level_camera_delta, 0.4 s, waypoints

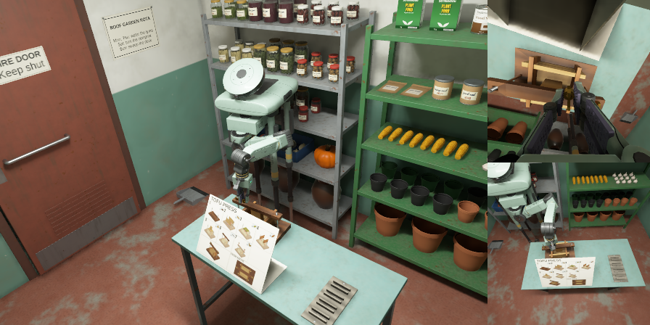R -104 1094 1420, -3 100 5, -91 -5 41, 16. Base. Camera 2105, -5 53 85, 100 10 0

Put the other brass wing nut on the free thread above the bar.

R564499474506449499484 B500500500
